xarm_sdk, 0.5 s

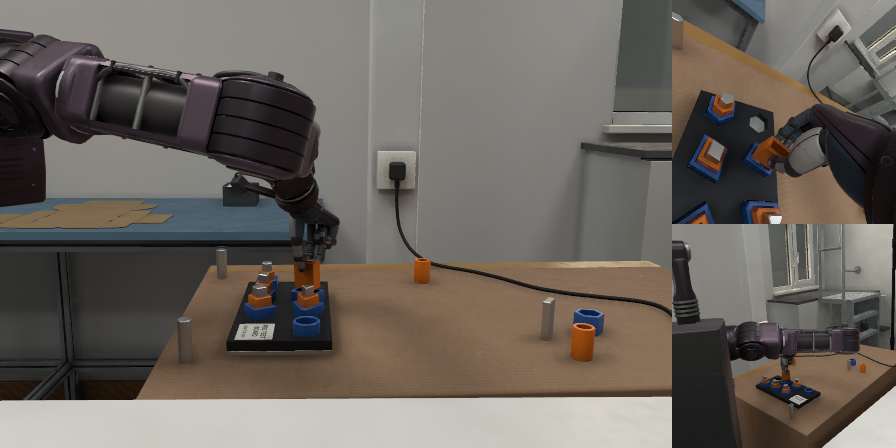R 418 -281 84, 0 1 -100, 99 14 0, 16, tips 14 23 105, 20 51 106, 5 52 105, -9 35 48, -18 34 44. Base. Camera -301 -865 321, 79 58 -19, 59 -80 1
arm.set_servo_cartesian([418.3, -281.0, 83.7, -179.9, -0.4, 97.8])
arm.set_gripper_position(168)
arm.move_thumb(13.8, 23.0, 104.7)
arm.move_index(20.3, 51.3, 105.7)
arm.move_middle(5.2, 51.7, 104.7)
arm.move_ring(-8.7, 35.0, 47.9)
arm.move_little(-18.0, 34.3, 43.7)
base.move(0.0, 0.0, 0.0)

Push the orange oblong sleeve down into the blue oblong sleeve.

arm.set_servo_cartesian([418.3, -282.0, 68.5, -180.0, -1.1, 96.6])
arm.set_gripper_position(12)
arm.move_thumb(13.8, 32.0, 102.7)
arm.move_index(18.6, 45.3, 103.8)
arm.move_middle(5.7, 49.2, 104.2)
arm.move_ring(-8.9, 35.2, 47.7)
arm.move_little(-17.6, 34.3, 43.6)
